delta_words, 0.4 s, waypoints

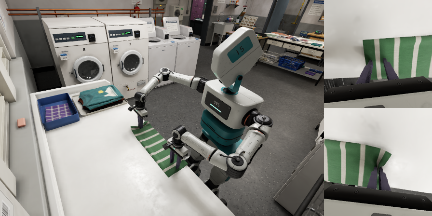R -114 867 992, 1 100 -3, -59 3 81, 7. L 129 866 660, 0 100 0, -65 0 76, 40. Base. Camera 1731, 3 57 82, 100 -6 0

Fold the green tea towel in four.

R right 3 down 7 near 2 tipaway 0 close 2 L down 5 tipaway 0 close 1 B500500500
